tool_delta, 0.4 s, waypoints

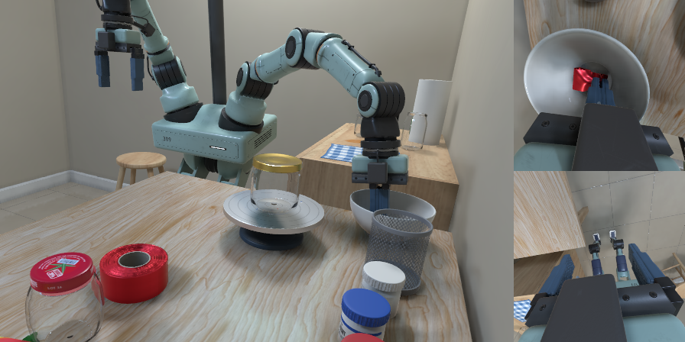R -327 70 882, 0 100 0, -91 0 41, 94. L 251 270 616, 10 98 -16, -89 17 43, 3. Camera 1050, 2 29 96, 100 -6 0

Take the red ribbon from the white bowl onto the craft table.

R500500500 L507500336506504525497
